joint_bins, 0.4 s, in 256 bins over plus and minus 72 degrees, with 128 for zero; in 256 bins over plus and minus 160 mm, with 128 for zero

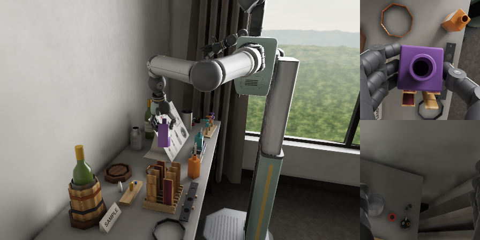R joints 103 133 -69 141 -58 2 171, 379 -524 1372, 86 -9 -50, 14 -90 41, 126, tips 0 -75 145, 23 74 147, 0 74 147, -23 74 147. L joints 77 71 -79 115 -81 10 137, 427 302 1108, -6 -29 -96, -100 -4 7, 45, tips 0 32 145, 23 -30 147, 0 -31 147, -23 -30 146. Torso joints 917. Base. Camera 121 1274 1533, 22 -91 -36, -97 -24 3

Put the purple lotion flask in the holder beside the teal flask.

128 127 130 128 127 129 129 255 128 128 128 128 128 128 128 128 128 128 128 128 124 123 125 145 148 125 143 62 128 128 128 128 128 128 128 128 128 128 128 128 124 128 128 128
